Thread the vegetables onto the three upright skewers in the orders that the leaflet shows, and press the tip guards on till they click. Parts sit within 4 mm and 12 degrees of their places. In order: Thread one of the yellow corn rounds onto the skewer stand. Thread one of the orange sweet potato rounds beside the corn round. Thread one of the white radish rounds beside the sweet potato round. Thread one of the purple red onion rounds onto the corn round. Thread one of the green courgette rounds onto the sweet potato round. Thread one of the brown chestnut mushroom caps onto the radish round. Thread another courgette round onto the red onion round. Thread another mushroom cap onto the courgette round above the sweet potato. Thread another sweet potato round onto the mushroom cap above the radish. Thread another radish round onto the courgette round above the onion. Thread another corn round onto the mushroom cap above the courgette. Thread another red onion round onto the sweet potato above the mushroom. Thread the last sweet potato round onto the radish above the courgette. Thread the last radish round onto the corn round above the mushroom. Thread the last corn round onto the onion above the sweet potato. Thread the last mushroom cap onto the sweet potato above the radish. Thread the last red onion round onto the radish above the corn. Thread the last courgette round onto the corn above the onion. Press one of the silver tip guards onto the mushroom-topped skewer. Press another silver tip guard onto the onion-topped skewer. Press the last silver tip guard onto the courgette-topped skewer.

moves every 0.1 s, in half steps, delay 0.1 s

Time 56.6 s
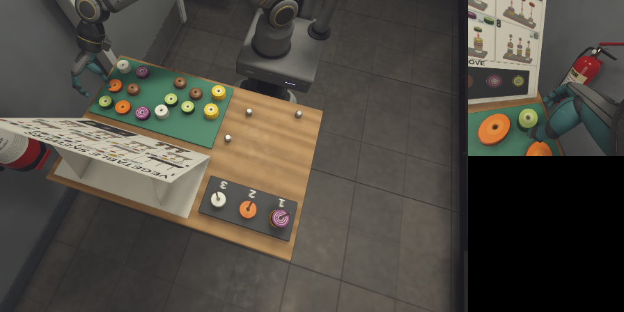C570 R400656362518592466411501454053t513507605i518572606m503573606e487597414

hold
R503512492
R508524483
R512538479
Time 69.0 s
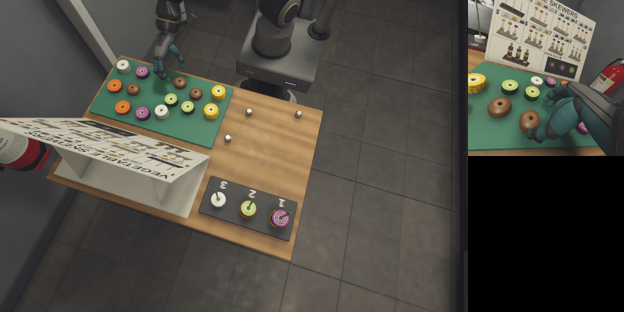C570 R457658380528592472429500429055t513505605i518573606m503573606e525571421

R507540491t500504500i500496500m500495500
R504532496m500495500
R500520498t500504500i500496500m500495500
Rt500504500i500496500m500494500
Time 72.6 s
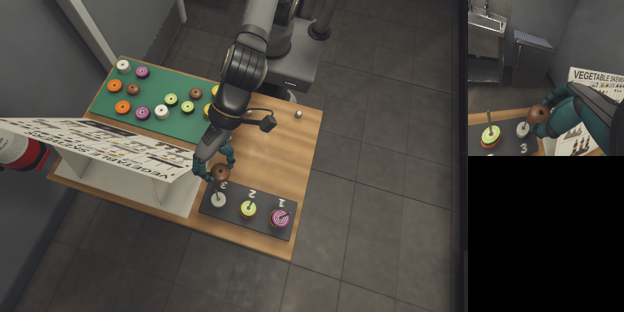C570 R495623286520592467414501449036t513513605i518561605m503561605e527580393

R488502479
hold
R496498498
hold
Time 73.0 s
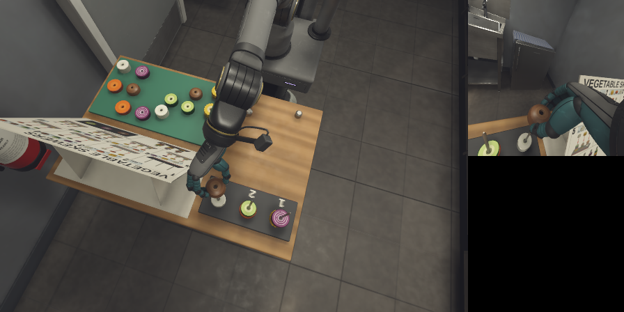C570 R493624280520592467414500449036t513513605i518561605m503561605e525585387

hold
R498510500
R498520500
R498526500
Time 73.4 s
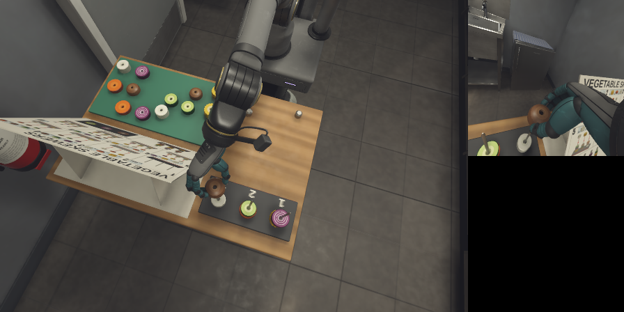C570 R493624280520592466414500449036t513513605i518561605m503561605e525585387

R498528500
R500532502
R500540500
R500558500
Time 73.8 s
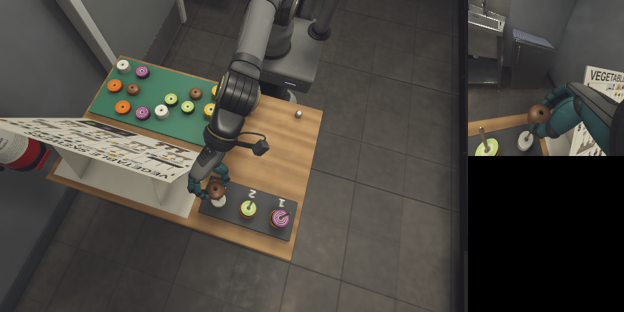C570 R493630280520592466414500449036t513513605i518561605m503561605e525585387

R498578500
R498592500
R498596500
R500586500
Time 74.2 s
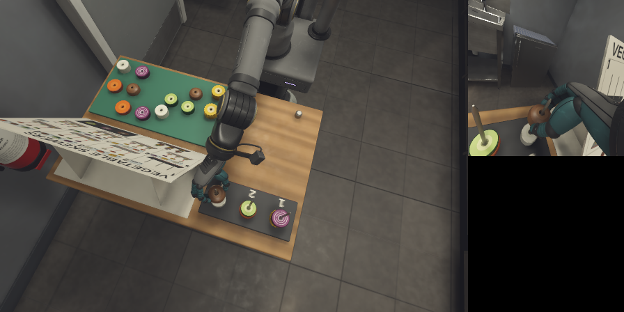C570 R493644280520592466414500449036t513513605i518561605m503561605e525586386

R500574502t500515497i499494499m501492498
R500552500t501509498i500494499m500495499
R500538500i500495500m500496500
R498526500t500497501i500502501m500503501
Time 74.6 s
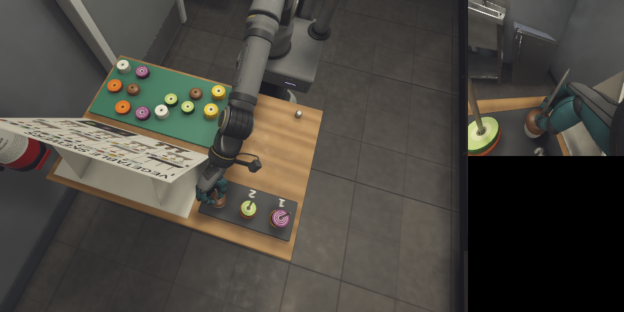C570 R493655280520592466414500449013t514528602i517553603m504554603e525588383

R500526500t498485503i500514503m500513503
Rt498477503i500521502m500516503
Rt496474503i500518501m500516501
Rt495470502i500510499
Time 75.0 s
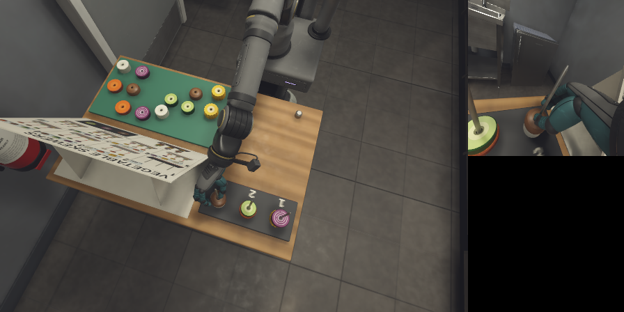C570 R492656280520592465414499449024t517528602i517564606m504564606e525589383

Rt493468501
Rt492466500
Rt491464498
Rt495486499
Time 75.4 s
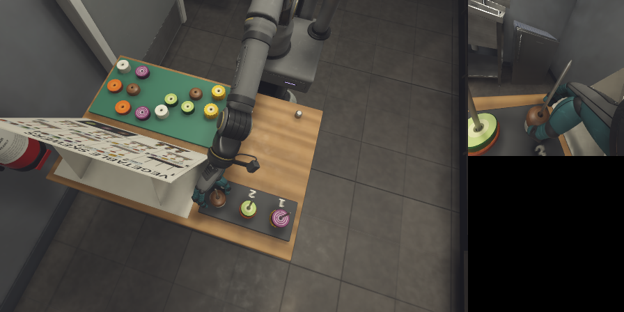C570 R493659280521592466414501449061t513500604i518574605m504574605e525589382

R498492502t501507501
R498482502t503514502
R500466502
R502452504e494486517
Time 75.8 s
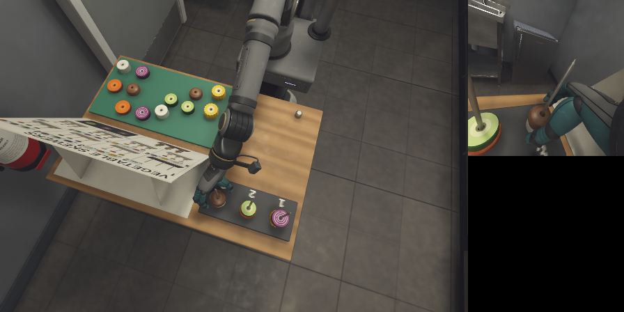C570 R493658280520592466414500449062t512500604i518574605m504574605e526589382

R510448523t500502500i500499500m500499500
R522458562t500503500i500497500m500498499
R533472597t500501500i500499500m500499500
R537486617
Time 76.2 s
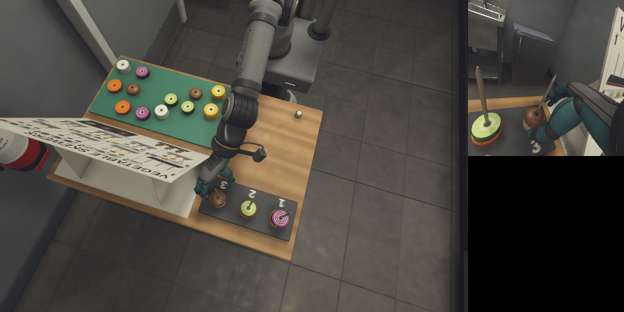C570 R496649286520592466414500449054t513506604i517572605m504572605e526584388

R535496613502504500500
R527500598502512500500
R516502579502524500500
R501502568502534500500
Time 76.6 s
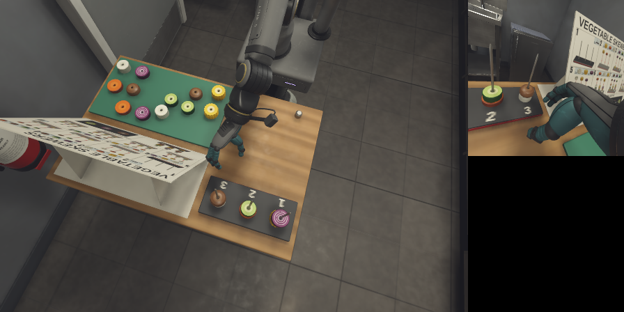C570 R502648305518592465412499453054t513506604i517572605m504573605e533574404

R486504560502542500500
R471504555502546500500
R462504548500546500500
R456504542500546500500
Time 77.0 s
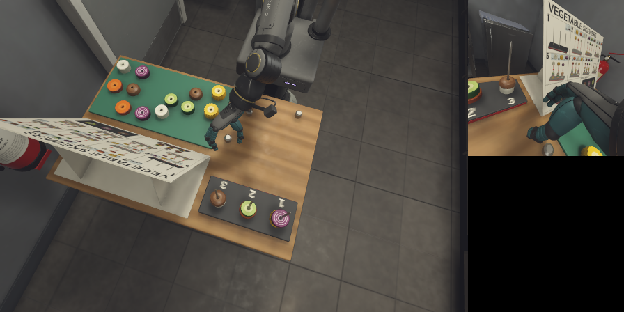C570 R499649316509592462403500477054t513506604i517572605m504573605e537572410

R451502539500546500500
R449504535502546500500
R449504533502546500500
R449504533502546500500
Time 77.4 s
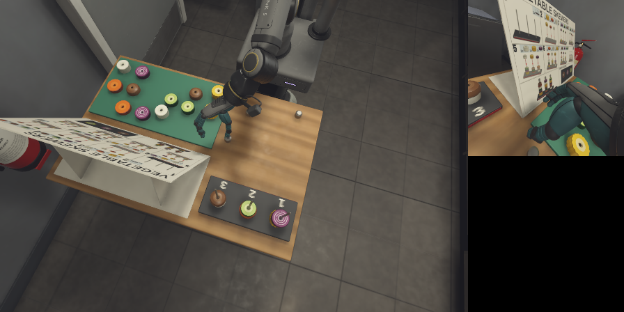C570 R490649323498592461400500505054t513506604i517572605m504573605e537572410

R449504537500546500500
R451504539500546500500
R454504543500546500500
R456506544500546500500
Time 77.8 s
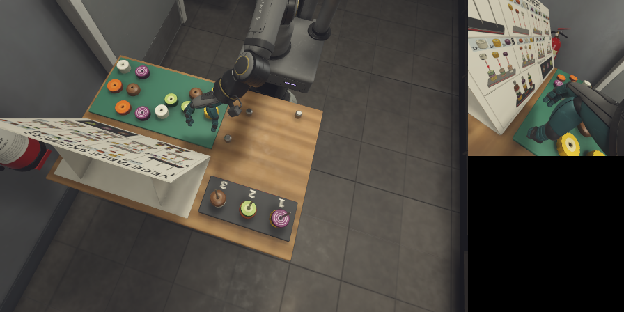C570 R481650330487592463406500534054t513506604i517572605m504573605e536572408

R460504546500546500500
R467506549502546500500
R471506553502546500500
R473506555500544500500
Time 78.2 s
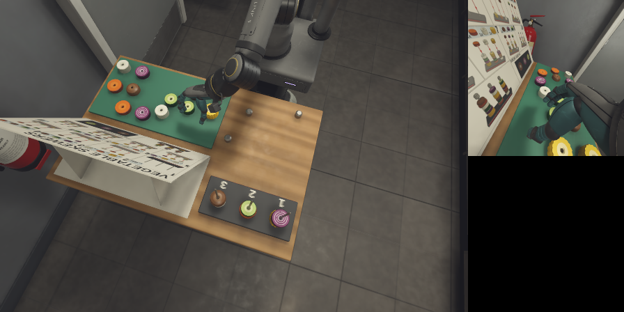C570 R474651339477592468419500559054t513506604i517572605m504573605e535573405

R473508553500544500500
R469508551500546500500
R467510549502546500500
R465512550502546500500
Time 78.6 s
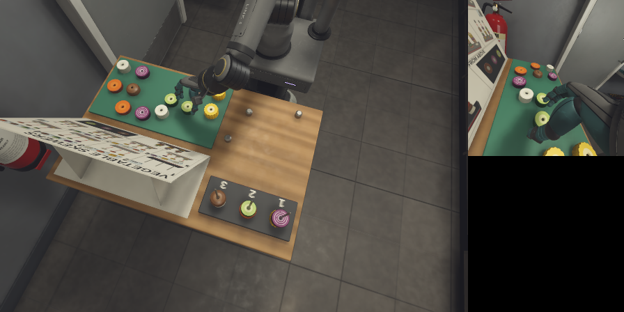C570 R469652349469592476439501579054t513506604i517572605m504573605e534574403

R462512548502542500500
R460514546500538500500
R462512540500528500500
R467510533
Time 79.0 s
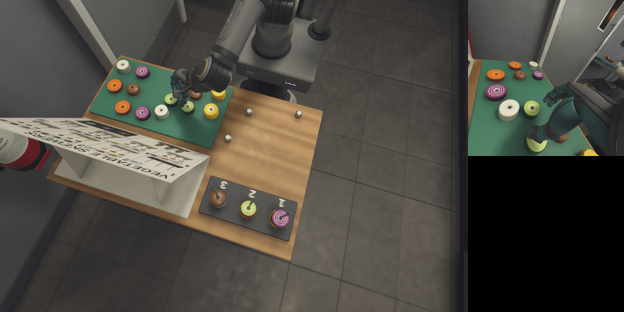C570 R462654358464592485461500592054t513506604i517572605m504573605e531576399

R478506522
R489504513
hold
hold
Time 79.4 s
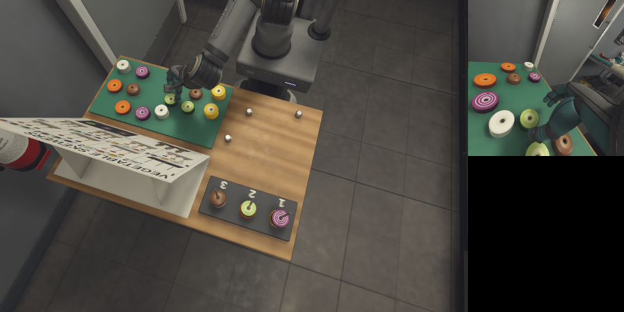C570 R458656362464592486465500594054t513506604i517572605m504573605e530577399

hold
R490512497
R481524494
R477538494
R481540494t500503500i500496500m500497500
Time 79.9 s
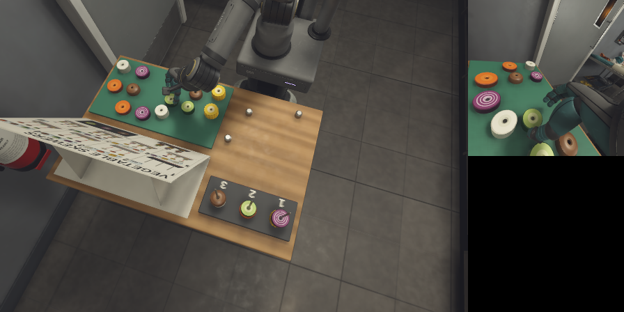C570 R457658362464592486465500594054t513506604i517572605m504573605e529578397

R488538497t500505500i500494500m500495500
R494532499t500505500m500495500
R498520500t500505500i500495500m500495500
Rt500504500i500495500m500495500
